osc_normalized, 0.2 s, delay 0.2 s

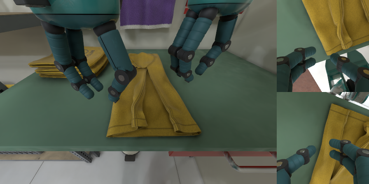R 363 -111 953, -3 -1 -100, -38 92 0, 23, tips 0 -21 145, 12 19 146, -12 19 146. L 310 60 945, -4 0 -100, -42 -91 1, 26, tips 0 22 145, 12 -21 147, -12 -21 147. Base. Head 0 42. Camera 192 0 1047, 74 0 -67, 0 -100 0

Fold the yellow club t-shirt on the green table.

[-0.153, -0.011, -0.062, -0.016, 0.002, -0.171, 0.58, 0.000, 0.000, 0.000, 0.000, 0.000, 0.000, 0.000, 0.000, 0.000, -0.056, -0.023, -0.051, 0.001, 0.009, 0.208, 0.59, 0.000, 0.000, 0.000, 0.000, 0.000, 0.000, 0.000, 0.000, 0.000, 0.000, 0.000, 0.000, 0.000, 0.000]
